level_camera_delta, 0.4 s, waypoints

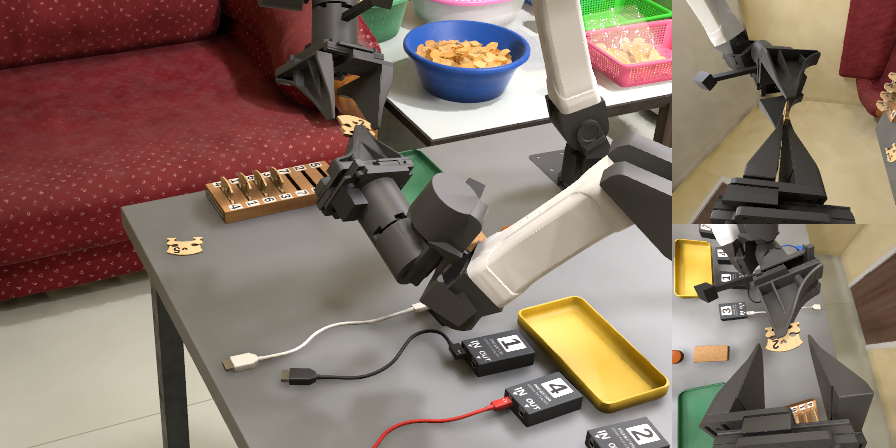R 35 587 1173, 1 72 -70, -85 -36 -38, 60. L 44 601 1151, -48 -39 78, -44 88 17, 3. Camera 797, 1 53 85, 100 -2 0

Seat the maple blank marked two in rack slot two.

R500499501501501500501 L500500500500500500497
